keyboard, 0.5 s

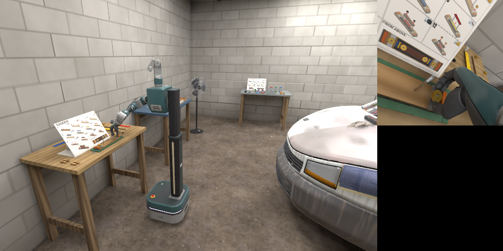R -700 722 1789, 1 100 0, -88 1 48, 30, tips 13 24 124, 24 69 125, 6 68 125, -10 41 57, -22 42 52. Base. Camera 768, 0 33 94, 100 0 0

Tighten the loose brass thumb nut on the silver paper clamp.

> w1 k1 q56 ring 0 -1 5 little 0 -2 7
